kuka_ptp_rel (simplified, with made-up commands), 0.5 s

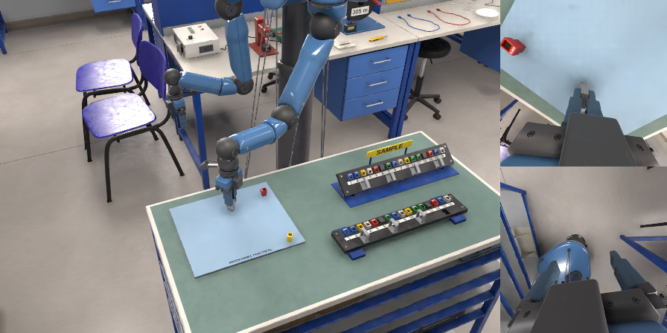R joints 44 -13 124 0 -111 -19, 271 -400 -7, 0 0 -100, -42 -91 0, 94. L joints -5 37 68 0 -105 97, 640 163 55, 0 0 -100, 100 2 0, 13. Torso joints 697. Base. Camera 1577 903 1148, -64 -45 -62, -55 83 -3

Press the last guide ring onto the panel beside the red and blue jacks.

L: PTP_REL {A1 0.04, A2 0.19, A3 0.51, A4 0.00, A5 -0.69, A6 -0.03}
L: GRIP(0.0)
